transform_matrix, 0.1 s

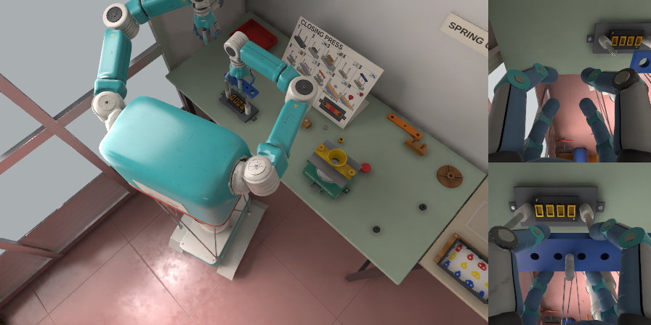R 446 6 200, 1 0 -100, -90 -44 -1, 55, tips 0 -34 123, 34 0 123, 0 34 123, -34 0 123. L 523 187 304, 0 0 -100, 43 -90 0, 36, tips 0 25 123, 25 0 123, 0 -25 123, -24 0 123. Base. Camera -244 -427 1258, 33 23 -92, 45 -89 -6
right matrix: 0.440 -0.898 0.010 0.446 -0.898 -0.440 0.005 0.006 0.000 -0.011 -1.000 0.200; gripper: 0.055; thumb: 0.000 -0.034 0.123; index: 0.034 0.000 0.123; middle: 0.000 0.034 0.123; ring: -0.034 0.000 0.123
left matrix: 0.902 0.432 -0.004 0.523 0.432 -0.902 0.004 0.187 -0.002 -0.005 -1.000 0.304; gripper: 0.036; thumb: 0.000 0.025 0.123; index: 0.025 0.000 0.123; middle: 0.000 -0.025 0.123; ring: -0.024 0.000 0.123
base: 0.000 0.000 0.000

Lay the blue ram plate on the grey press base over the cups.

right matrix: 0.440 -0.898 0.015 0.450 -0.898 -0.440 0.008 0.034 -0.001 -0.017 -1.000 0.190; gripper: 0.040; thumb: 0.000 -0.025 0.121; index: 0.021 0.000 0.119; middle: 0.000 0.023 0.120; ring: -0.022 0.000 0.119
left matrix: 0.902 0.433 -0.004 0.523 0.433 -0.902 0.003 0.187 -0.002 -0.004 -1.000 0.304; index: 0.025 0.000 0.124; middle: 0.000 -0.025 0.124; ring: -0.025 0.000 0.124
base: 0.000 0.000 -0.001
